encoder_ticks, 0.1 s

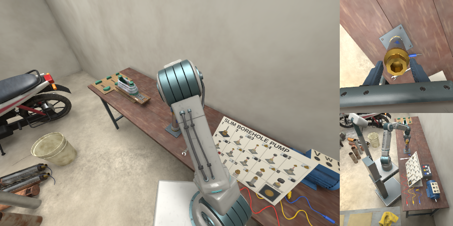R joints -41 37 -35 95 25 56 150, 578 150 228, 0 0 -100, 46 -89 0, 56. Torso joints 602. Base. Camera 3 155 794, 68 4 -73, 6 -100 0
1587,2470,1651,3124,2327,2686,3753,56,602,0,0,2048

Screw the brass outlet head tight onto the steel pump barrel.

1586,2470,1650,3124,2328,2687,3758,56,602,0,0,2048
